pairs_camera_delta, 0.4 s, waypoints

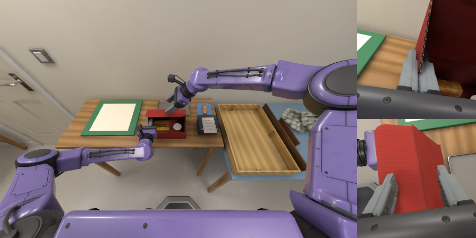R -48 -66 596, -65 40 65, 1 -85 53, 62. L -167 3 699, -4 -72 69, 100 -4 1, 5. Base. Head 0 52. Camera 665, 0 -62 -78

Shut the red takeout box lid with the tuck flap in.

R: position x=+1 y=+26 z=+50 rotation rx=-3.4 ry=-0.1 rz=+0.1 grip=-15 | L: position x=+0 y=-1 z=+0 rotation rx=-0.6 ry=+0.2 rz=+0.2 grip=-5 | base forward=+0 left=+0 turn_left=+0.0
